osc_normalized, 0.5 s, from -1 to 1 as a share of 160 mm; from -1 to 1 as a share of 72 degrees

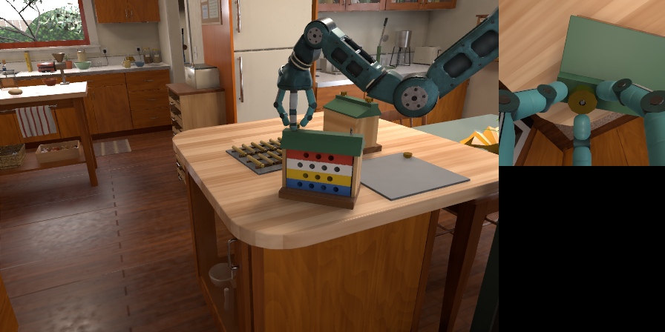R 414 -413 1124, 0 -1 -100, -45 89 -1, 35, tips 0 -26 152, 22 13 152, -22 13 152. Base. Camera 886 432 1377, -34 -87 -37, -92 38 -3

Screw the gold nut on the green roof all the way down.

[-0.007, 0.003, -0.010, 0.000, 0.000, 0.000, 0.52, 0.000, 0.000, 0.000, 0.000, 0.000, 0.000, 0.000, 0.000, 0.000, 0.000, 0.000, 0.000]
